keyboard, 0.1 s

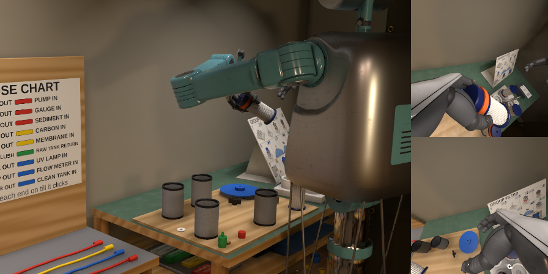R 324 244 2043, -47 65 -60, -39 45 80, 77, tips 15 1 124, 23 93 126, 7 93 126. L 169 269 1845, 82 52 22, 50 -49 -71, 46, tips 14 -17 124, 24 -78 125, 7 -78 126. Base. Camera 658, 1 21 98, 100 -3 0

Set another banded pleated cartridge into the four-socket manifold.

R> a13 r15 s13 k4 e2 j2 L> a9 r22 w2 k1 q3 l5 x15
